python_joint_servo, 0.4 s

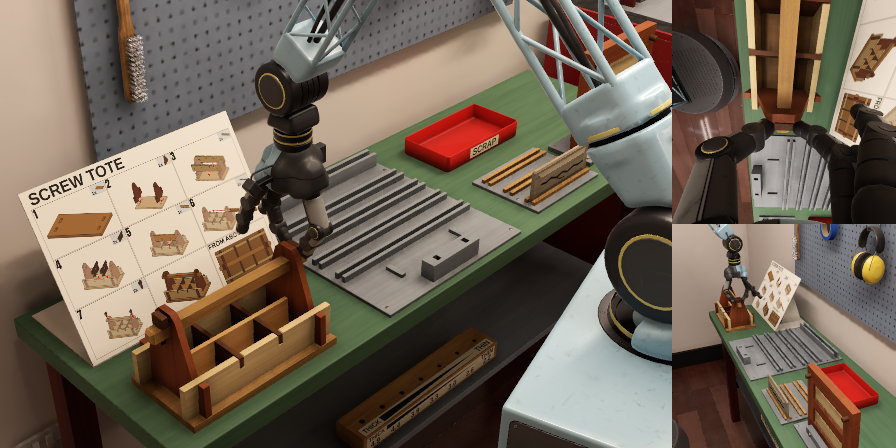R joints 12 36 -1 111 0 32 2, 667 -133 155, 1 -1 -100, 97 -25 1, 24, tips 0 -25 176, 30 95 176, 0 22 179, -30 108 170. Torso joints 601. Camera -74 1000 1043, 43 -73 -54, -86 -50 0
arm.servo_j([0.206, 0.635, -0.009, 1.932, 0.001, 0.561, 0.038])
arm.gripper.move(0.024)
arm.move_thumb(0.000, -0.025, 0.176)
arm.move_index(0.030, 0.095, 0.176)
arm.move_middle(0.000, 0.022, 0.179)
arm.move_ring(-0.030, 0.108, 0.170)
torso.move(0.601)

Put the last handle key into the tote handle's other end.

arm.servo_j([0.206, 0.615, -0.010, 1.931, 0.002, 0.581, 0.037])
arm.gripper.move(0.041)
arm.move_thumb(0.000, -0.033, 0.175)
arm.move_index(0.030, 0.112, 0.167)
arm.move_middle(0.000, 0.030, 0.178)
arm.move_ring(-0.030, 0.115, 0.165)
